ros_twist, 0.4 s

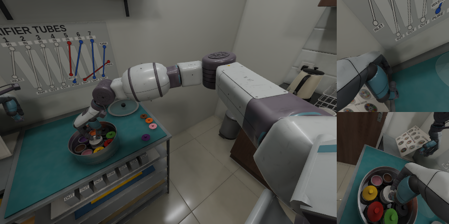R 749 -50 934, -1 -1 -100, 52 86 -1, 0, tips 21 44 153, 24 72 155, 9 56 79. L 1034 187 998, 0 -1 -100, -100 -7 0, 15, tips 24 -33 133, 26 -83 135, 8 -54 93. Base. Camera 197 -55 1419, 60 -50 -62, -64 -77 0

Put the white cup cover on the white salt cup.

right_twist: {linear: {x: 0.000, y: 0.000, z: -0.016}, angular: {x: 0.00, y: 0.00, z: 0.00}}
right_gripper: {position: 0.000}
right_thumb: {thumb_x: 0.000, thumb_y: 0.000, thumb_z: 0.000}
right_index: {index_x: 0.000, index_y: 0.000, index_z: 0.000}
right_middle: {middle_x: 0.000, middle_y: 0.000, middle_z: 0.000}
left_twist: {linear: {x: 0.000, y: 0.000, z: 0.000}, angular: {x: 0.00, y: 0.00, z: 0.00}}
left_gripper: {position: 0.015}
left_thumb: {thumb_x: 0.000, thumb_y: 0.000, thumb_z: 0.000}
left_index: {index_x: 0.000, index_y: 0.000, index_z: 0.000}
left_middle: {middle_x: 0.000, middle_y: 0.000, middle_z: 0.000}
cmd_vel: {linear: {x: 0.000, y: 0.000}, angular: {z: 0.000}}
